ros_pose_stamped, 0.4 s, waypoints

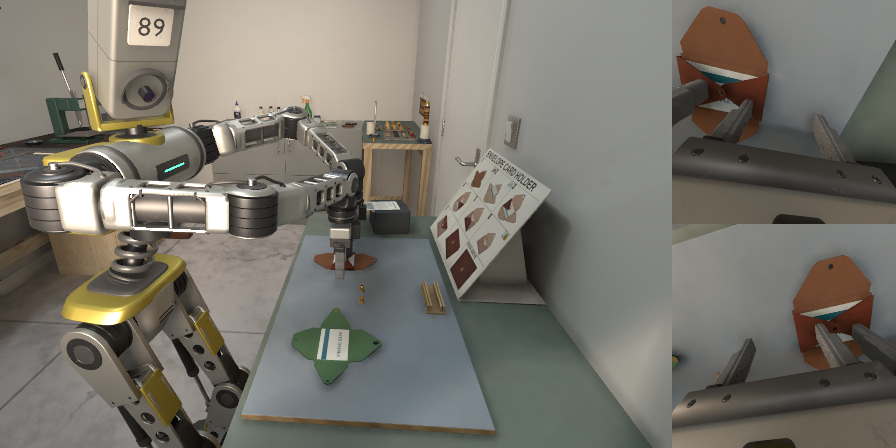R 446 113 37, 0 0 -100, -10 99 0, 80. L 447 254 29, 0 -1 -100, -10 99 -1, 80. Base. Camera 581 -729 494, -16 91 -38, 98 17 0
right_pose: {position: {x: 0.4464, y: 0.1131, z: 0.0368}, orientation: {x: 0.051, y: -0.999, z: 0.000, w: 0.001}}
right_gripper: {position: 0.0801}
left_pose: {position: {x: 0.4467, y: 0.2535, z: 0.0285}, orientation: {x: -0.051, y: 0.999, z: -0.007, w: 0.001}}
left_gripper: {position: 0.0799}
base: {forward: 0.0000, left: 0.0000, turn_left: 0.000}

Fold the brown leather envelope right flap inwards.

right_pose: {position: {x: 0.4473, y: 0.1136, z: 0.0268}, orientation: {x: 0.051, y: -0.999, z: 0.000, w: 0.001}}
left_pose: {position: {x: 0.4471, y: 0.2544, z: 0.0246}, orientation: {x: -0.052, y: 0.999, z: -0.001, w: 0.001}}
left_gripper: {position: 0.0801}
base: {forward: -0.0002, left: 0.0000, turn_left: 0.000}
